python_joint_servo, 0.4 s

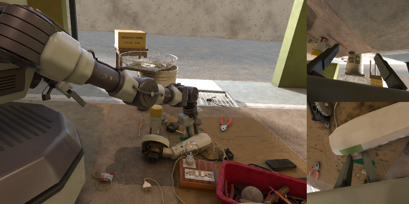R joints 54 11 -4 27 -2 -69 -66, 702 -356 46, 19 -17 -97, -86 44 -25, 27. L joints 10 25 -40 144 0 -106 40, 415 122 194, 61 -3 -79, 11 99 4, 104. Torso joints 23. Camera -155 -673 588, 77 50 -39, 56 -82 6
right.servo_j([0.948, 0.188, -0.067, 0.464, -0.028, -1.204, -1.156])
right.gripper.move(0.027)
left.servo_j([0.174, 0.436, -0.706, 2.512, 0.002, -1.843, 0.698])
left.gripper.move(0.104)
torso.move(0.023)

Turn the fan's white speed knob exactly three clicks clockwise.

right.servo_j([0.808, 0.194, -0.095, 0.720, 0.021, -1.224, -1.105])
right.gripper.move(0.000)
